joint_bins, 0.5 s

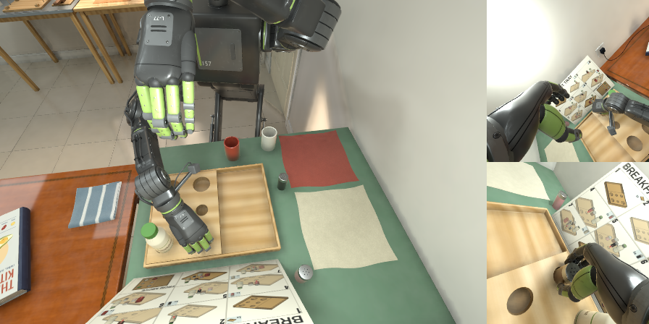R joints 64 1 -46 47 55 -65 -21, 640 25 819, -1 0 -100, 62 78 -1, 43, tips 16 19 124, 21 76 126, 4 77 125, -12 70 122, -28 72 110. L joints 117 11 -72 63 74 -100 50, 561 38 1221, 0 0 -100, -100 -1 0, 73, tips 15 -3 124, 21 -91 126, 4 -92 125, -12 -90 122, -28 -93 108. Torso joints 353. Base. Camera 818 195 1465, -57 -10 -82, -13 99 -3

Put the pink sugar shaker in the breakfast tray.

117 169 135 223 129 83 170 166 127 125 129 128 131 128 128 130 128 128 135 128 128 135 127 96 179 119 173 119 153 126 166 128 130 128 128 129 128 128 131 128 128 130 128 128 130 129 128 128 128 128
